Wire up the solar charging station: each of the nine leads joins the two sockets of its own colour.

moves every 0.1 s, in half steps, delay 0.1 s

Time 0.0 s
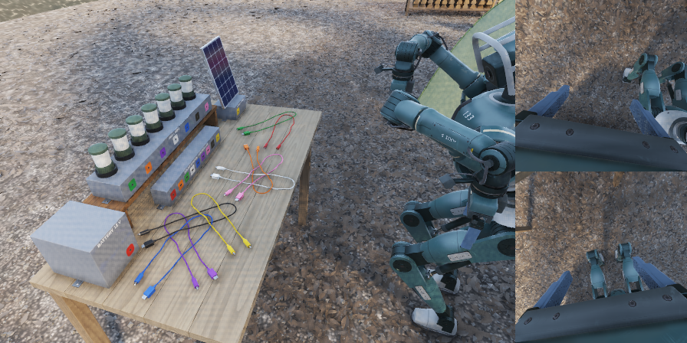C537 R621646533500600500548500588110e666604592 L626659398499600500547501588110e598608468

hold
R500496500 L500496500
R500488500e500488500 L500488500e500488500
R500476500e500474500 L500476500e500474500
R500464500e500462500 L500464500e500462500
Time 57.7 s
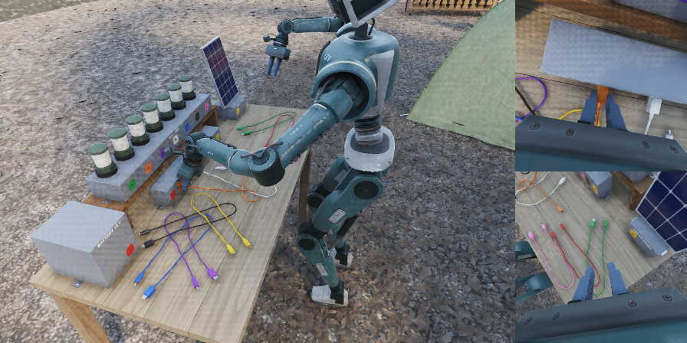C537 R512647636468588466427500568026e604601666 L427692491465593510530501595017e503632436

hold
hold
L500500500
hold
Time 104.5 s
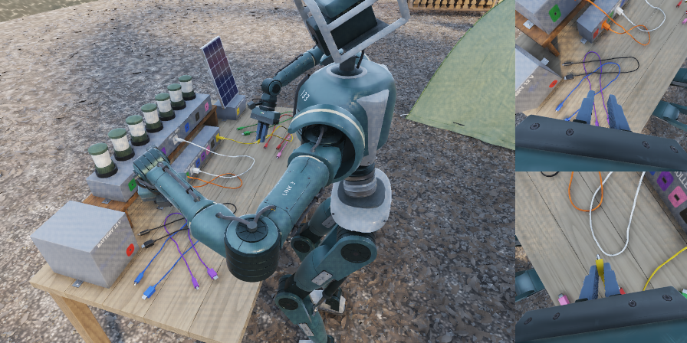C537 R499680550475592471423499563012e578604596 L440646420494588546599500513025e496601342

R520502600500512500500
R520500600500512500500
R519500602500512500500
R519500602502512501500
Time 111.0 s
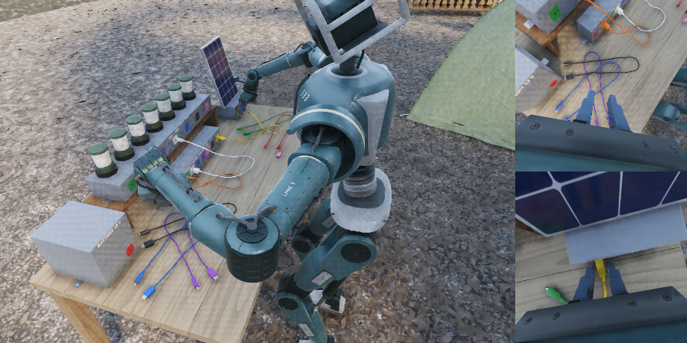C537 R475693637465593512532499595025e553610595 L440646420494589546599500513025e496602342

R508480497 L499502488500482500500
R517460493 L498506477500462500500
R523442487500498500500 L495508466498444499509
R524428470502488501500 L496510455498428499500
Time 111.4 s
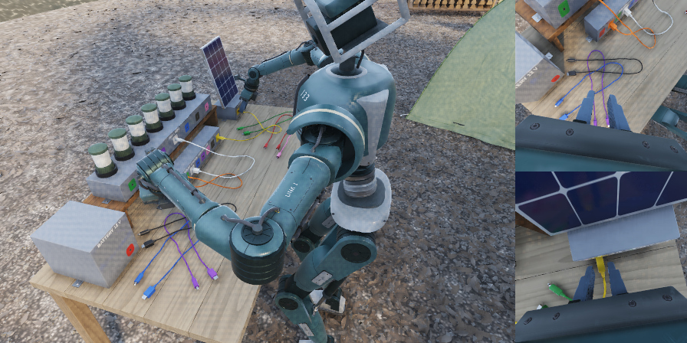C537 R478687636465593513532499595025e559606596 L439647417485589544595500531025e501602339

R524426449501478503500 L494510450498420499500
R519432420500464504500 L496512446498416499500
R514440399500452504500 L497512445499416497500
R510442384500444504500 L498512443499414497500
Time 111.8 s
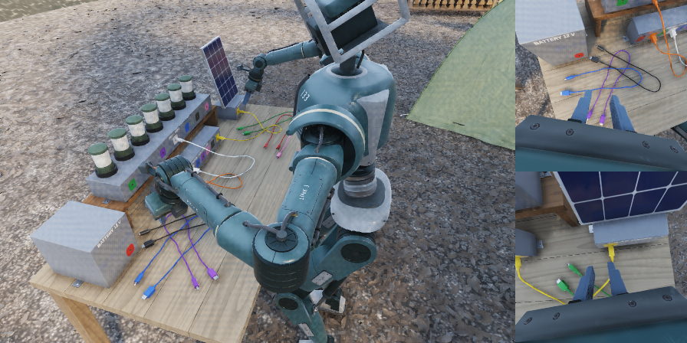C537 R482673623460592506513499599025e573602597 L438650406465589528563501578034e509601336

R509444377500440504500 L498512443499414497500
R509444374498438504500 L500512444499414497500
R509444374498440504500 L501514445501416498500
R510444375495440504500 L504514444501416498500
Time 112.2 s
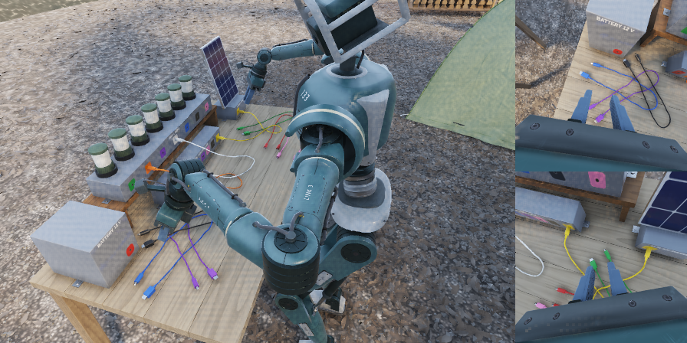C537 R484661598459590489472499596025e580602596 L438652394457590502507500600034e510601336

R512446376495440504500 L506512445501414498500
R511450387496444503500 L506512445501414498500
R510458402496452503500e486486502 L506514445501416498500e487504504
R507470429496466503500 L509514444501416498500
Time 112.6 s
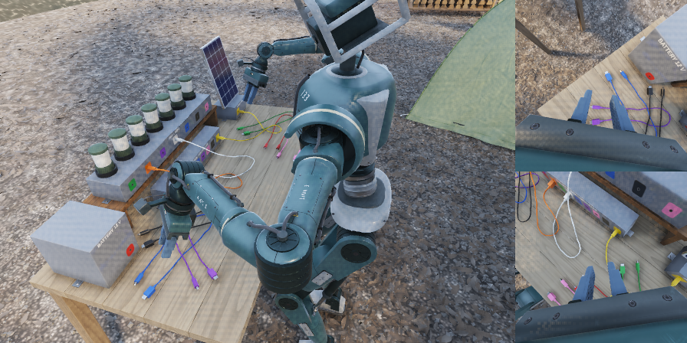C537 R486650574464589472437499577025e580600596 L440655383464591478449500586034e507602337

R504480457497480501500 L510512446501414498500
R503494481498490499500 L510512449503414499500
L510514449503416499500
R500500500 L512514450503416499500
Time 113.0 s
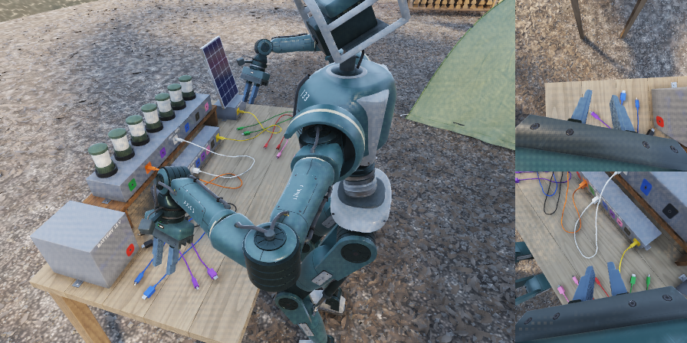C537 R487647566468588466427500568025e578599596 L442657372484592463409500541034e503603339

L512512450503416499500
L511512452502416501500
L509512455502416501500
L509512460502422501500
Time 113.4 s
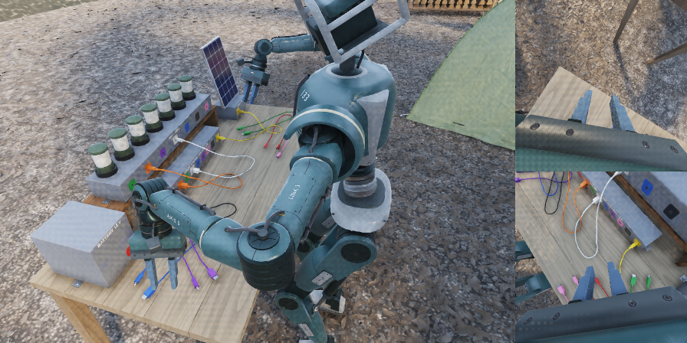C537 R487647566468588466427500568025e578599596 L444660362507592462402500481034e501604340

L509510464502432501500
L507506474499452502500
L503504486499472502500
L501502494500488500500
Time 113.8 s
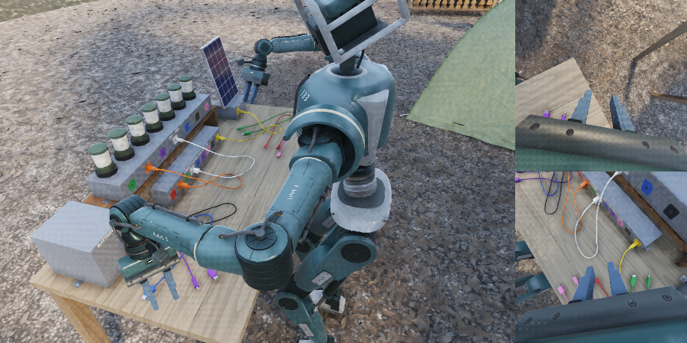C537 R487647566468588466427500568025e578599596 L446662355522593469418500442034e501604340

hold
L500500500
hold
hold
hold
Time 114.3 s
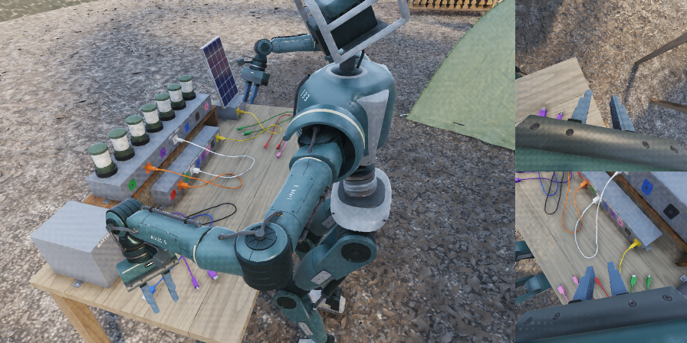C537 R487647566468588466427500568025e578599596 L446662355523593470420500440034e501604340

B500499500
B500495500
R500500500 B500489500
B500483500
B500478499
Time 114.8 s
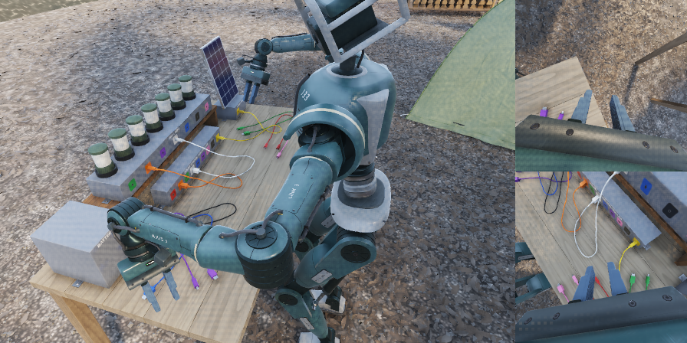C537 R487647569468588466427500568025e579599600 L447662357523593470420500440034e502604343

B500473499
B500469499
B500467500
B500465500
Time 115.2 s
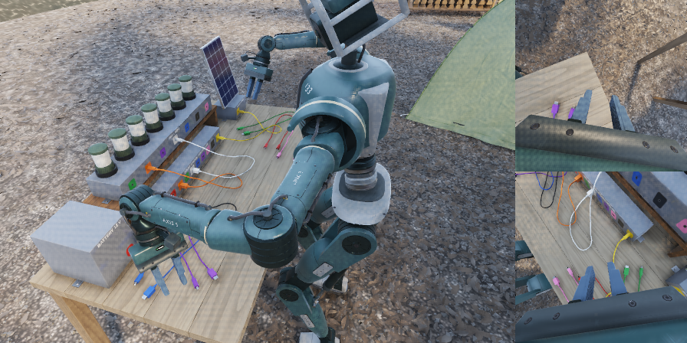C537 R491647580468588466427500568025e584599611 L450662369523593470420500440034e505604355

B501463499
B501462499
B500462499
B500464500
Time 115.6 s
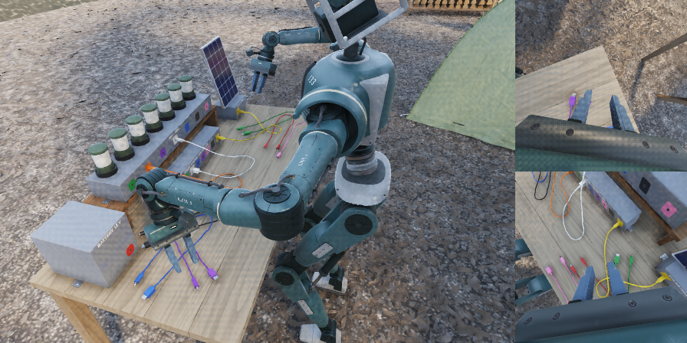C537 R496647595468588466427500568025e588599626 L454662384523593470420500440034e510604370

B500466499
B500470499
B500473499
B500478500
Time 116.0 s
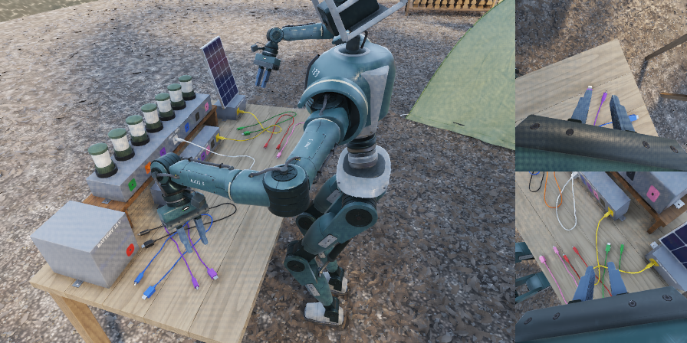C537 R500647608468588466427500569025e593599639 L458662397523593470420500440034e513604383

B500483500
B500489500
B500495500
hold
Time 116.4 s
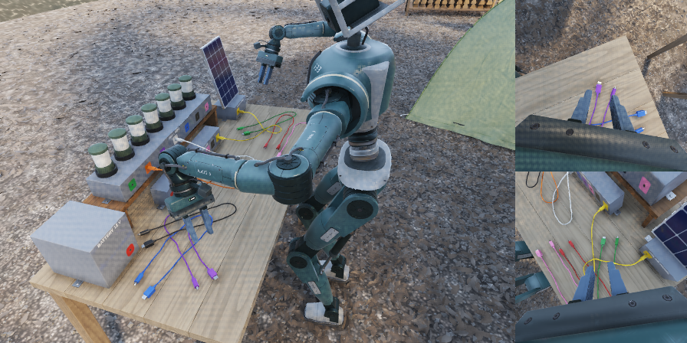C537 R502647614468588466427500569025e594599644 L460662403523593470420500440034e515604388

hold
L500510500
L500522500
L500546500
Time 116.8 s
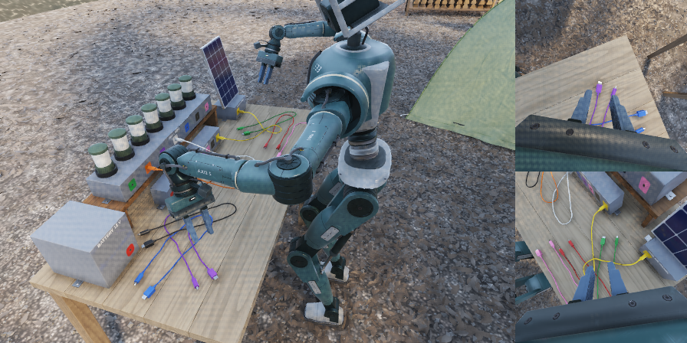C537 R502647614468588466427500569025e594599643 L460663403523593470420500440034e515604388

L501568498
L504584497
L502586496
L502572496502498501500
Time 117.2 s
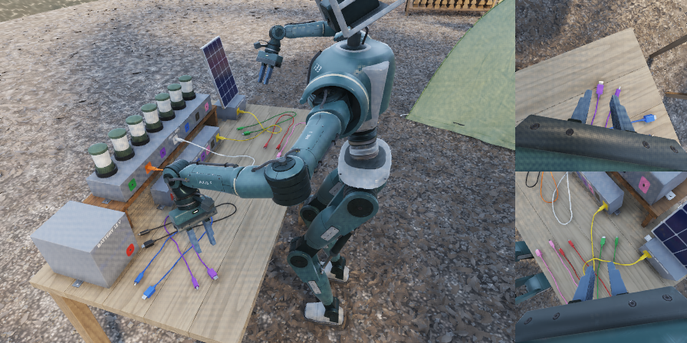C537 R502647614468588466427500569025e594599643 L461678403523592470420500440034e513607389

L502552496
L502532496
L501516498
L500506500
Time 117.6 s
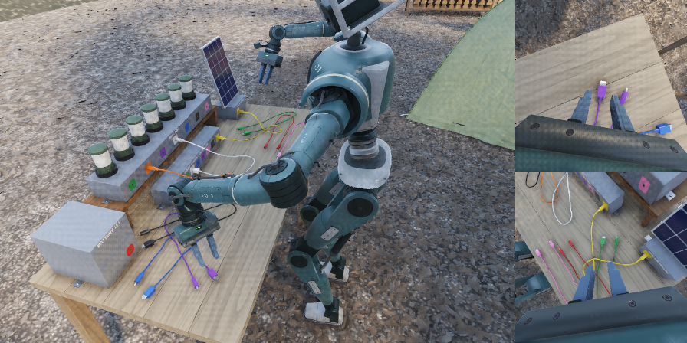C537 R502647614468588466427500569025e594599643 L461687402523593470421500439034e511609390

hold
hold
hold
L500508500
L499516497
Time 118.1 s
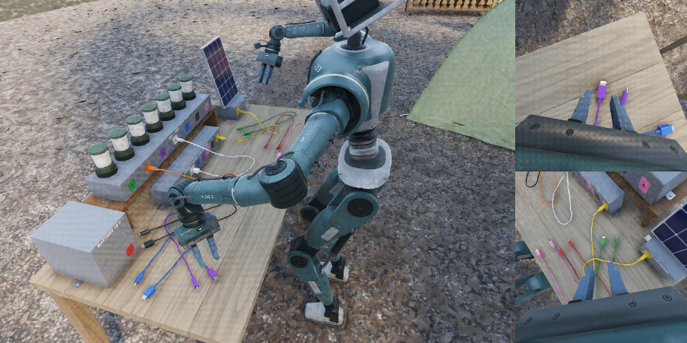C537 R502647614468588466427500569025e594599643 L461688402523593471421500439034e511609390

L499532497498498499500
L497544496
L499546497500498500500
L501536498
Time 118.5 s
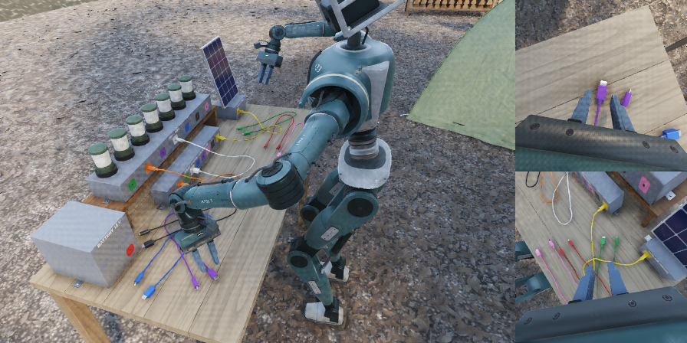C537 R502647614468588466427500569025e594599643 L460695401524592470421500438034e509612392

L502522501
L499512502
hold
L500508500500500500466
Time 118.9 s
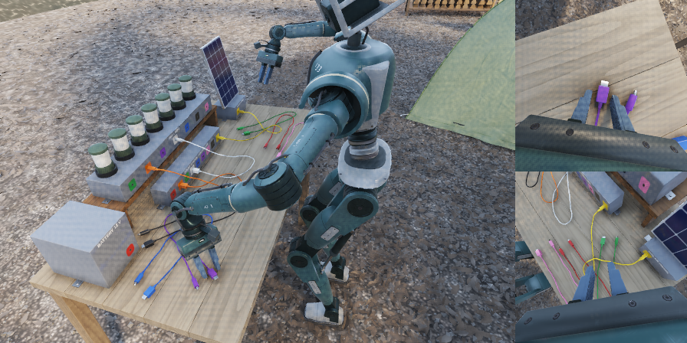C537 R503647614468588466427500569025e594599643 L461699401523593470421500438034e508613392

hold
hold
hold
hold
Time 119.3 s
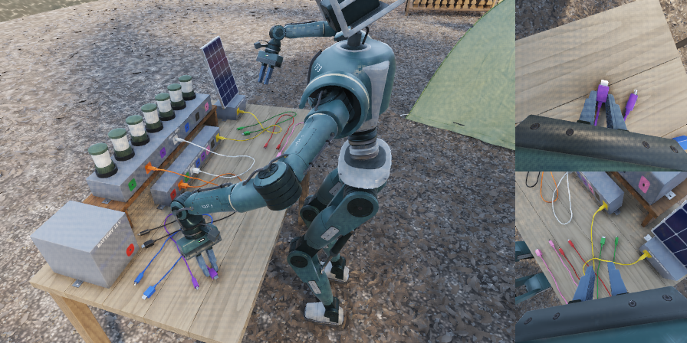C537 R503647614468588466427500569025e594599643 L461698401524592470422500438017e508613392

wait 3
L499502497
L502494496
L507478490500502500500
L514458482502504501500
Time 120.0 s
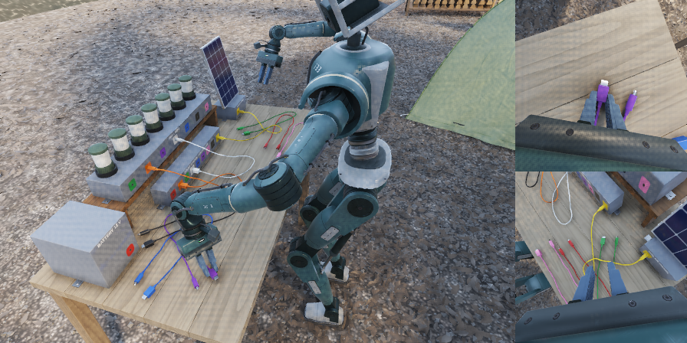C537 R502647614468588466427500569025e594599643 L461697401523592470421500439017e510612391

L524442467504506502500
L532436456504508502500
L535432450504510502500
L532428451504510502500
